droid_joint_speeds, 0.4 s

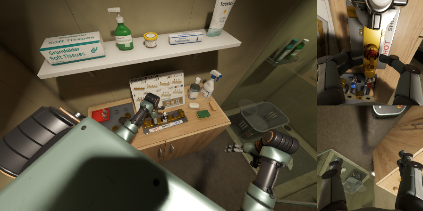R joints 11 4 103 4 -114 -89, 462 -257 1012, 0 0 -100, 0 100 0, 126, tips 0 -75 146, 12 74 147, -12 74 147. L joints 5 9 89 9 -95 50, 448 290 906, 0 0 -100, -64 -77 0, 32, tips 0 27 131, 12 -22 131, -12 -23 131. Torso joints 909. Base. Head 32 54. Camera 116 39 1661, 50 31 -81, 53 -85 0

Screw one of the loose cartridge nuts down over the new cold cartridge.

[0.00, 0.00, 0.00, 0.00, 0.00, 0.00, 0.00, 0.000, 0.000, 0.000, 0.000, 0.000, 0.000, 0.000, 0.000, 0.000, 0.04, 0.07, 0.38, 0.08, -0.42, 0.07, 0.78, 0.000, -0.011, -0.003, 0.000, 0.000, 0.000, 0.000, 0.000, 0.000, 0.000, 0.000, 0.000, 0.000, 0.00, 0.00]
